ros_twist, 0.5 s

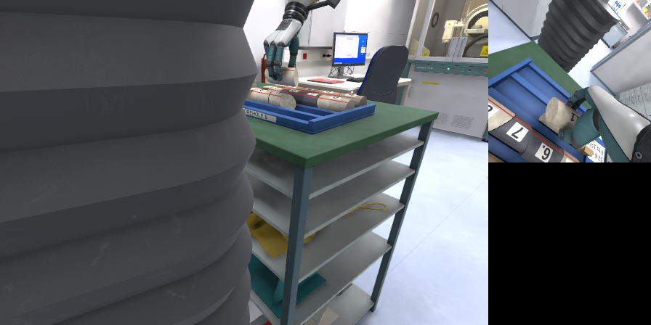R 306 -504 987, 3 -8 -100, -32 94 -9, 42, tips 15 19 124, 23 76 125, 7 76 125, -10 43 56, -22 41 51. Base. Camera -331 -62 1060, 82 -41 -41, -45 -90 1

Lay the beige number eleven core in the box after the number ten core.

twist: {linear: {x: 0.006, y: 0.000, z: -0.002}, angular: {x: 0.00, y: 0.00, z: 0.00}}
gripper: {position: 0.027}
thumb: {thumb_x: 0.000, thumb_y: 0.000, thumb_z: 0.000}
index: {index_x: 0.000, index_y: 0.000, index_z: 0.000}
middle: {middle_x: 0.000, middle_y: 0.000, middle_z: 0.000}
ring: {ring_x: 0.000, ring_y: 0.000, ring_z: 0.000}
little: {little_x: 0.000, little_y: 0.000, little_z: 0.000}
cmd_vel: {linear: {x: -0.060, y: 0.021}, angular: {z: -0.163}}
